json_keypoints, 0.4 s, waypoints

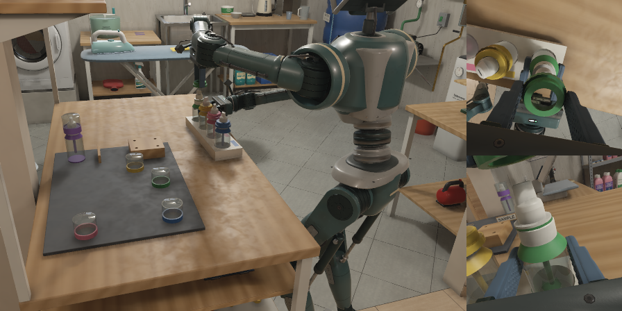R 590 181 80, 39 92 -7, 92 -39 -1, 53. L 588 178 189, 2 0 -100, 92 -39 2, 52. Base. Camera -602 1170 639, 64 -63 -44, -69 -72 3
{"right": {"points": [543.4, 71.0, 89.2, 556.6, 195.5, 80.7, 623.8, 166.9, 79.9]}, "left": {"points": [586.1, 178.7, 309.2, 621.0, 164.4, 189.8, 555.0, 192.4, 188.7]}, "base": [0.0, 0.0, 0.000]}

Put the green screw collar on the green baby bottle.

{"right": {"points": [543.4, 71.1, 89.2, 560.6, 193.8, 80.7, 619.8, 168.6, 79.9]}, "left": {"points": [587.4, 181.8, 290.0, 616.7, 169.7, 170.4, 561.2, 193.4, 169.7]}}
